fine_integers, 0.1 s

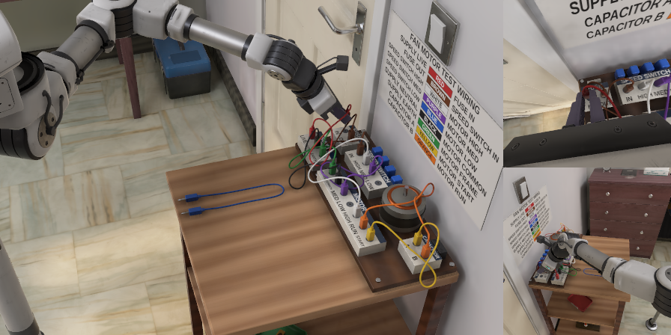R 887 -109 908, 62 -19 -76, -31 -95 0, 10. Base. Camera 80 -944 1802, 41 61 -68, 83 -56 -1
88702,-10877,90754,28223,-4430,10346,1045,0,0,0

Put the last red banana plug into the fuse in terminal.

88650,-10600,90555,28233,-4429,10342,28,1,1,0
